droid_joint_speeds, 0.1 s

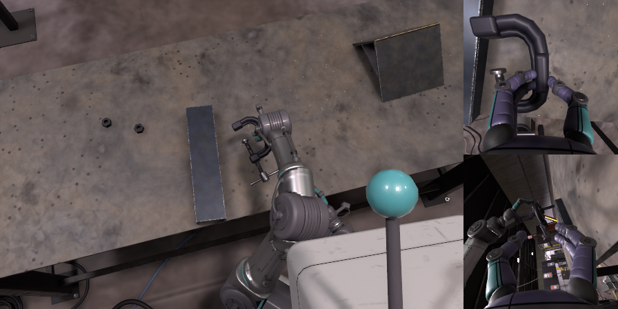R joints 56 10 108 114 9 35 59, 307 166 107, 41 91 -1, -18 7 -98, 34, tips 0 -23 96, 8 22 97, -8 22 97. L joints 146 -9 -39 91 31 -51 97, 378 330 130, 24 19 -95, 76 -65 7, 10, tips 0 12 95, 8 -10 95, -8 -7 96. Torso joints 193. Camera -14 187 1051, 30 19 -93, 51 -86 -1

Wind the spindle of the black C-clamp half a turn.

[0.00, 0.00, 0.00, 0.00, 0.00, 0.00, 0.00, 0.59, 0.000, 0.000, 0.000, 0.000, 0.000, 0.000, 0.000, 0.000, 0.000, 0.36, 0.36, -0.13, 0.41, -0.41, 0.16, -0.94, 1.00, 0.000, 0.000, 0.000, 0.000, 0.000, 0.000, 0.000, 0.000, 0.000, 0.000]
